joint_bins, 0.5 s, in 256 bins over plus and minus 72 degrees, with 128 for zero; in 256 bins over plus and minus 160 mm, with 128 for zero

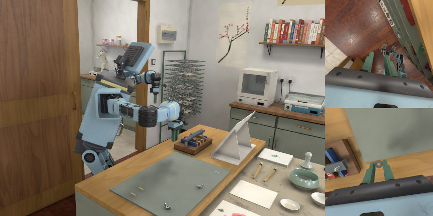R joints 111 57 -94 115 90 -88 99, 437 -271 135, -1 0 -100, -65 -76 1, 23. L joints 122 71 -85 131 105 -100 62, 342 307 240, 0 0 -100, 1 -100 0, 30. Torso joints 464. Base. Camera 196 -1764 742, 10 96 -26, 100 -9 4

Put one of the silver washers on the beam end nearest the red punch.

131 92 127 90 132 128 126 39 129 128 129 128 129 128 128 70 127 128 128 128
